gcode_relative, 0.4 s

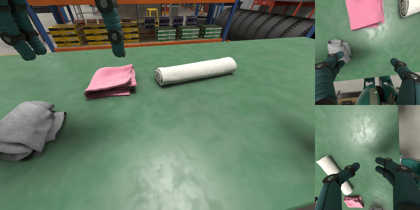R 370 -299 970, 10 6 -99, -100 1 -10, 36, tips 0 -27 145, 12 26 147, -12 26 147. L 378 122 980, 0 0 -100, -1 -100 0, 110, tips 0 64 145, 12 -63 147, -12 -63 146. Base. Head 0 43. Camera 191 1 1038, 73 0 -68, 0 -100 0

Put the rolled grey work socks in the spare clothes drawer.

T1 G91 G1 X0.0 Y0.0 Z0.0 A0.0 B0.0 C0.0 S36.3
T2 G91 G1 X0.0 Y0.0 Z0.0 A0.0 B0.0 C0.0 S109.8
M100 (base) -10.0 52.3 5.8
